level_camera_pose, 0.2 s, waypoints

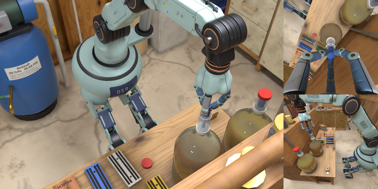R 174 708 578, -1 100 0, 60 0 -80, 15, tips 0 -15 146, 13 8 146, -13 8 146. Base. Camera 1094, -1 75 66, 100 1 0
R544677395499600500560500420015t500500500i500500500m500500500 B500500500

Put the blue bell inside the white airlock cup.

R544681395499600500560500420001t500512494i484490490m515491491
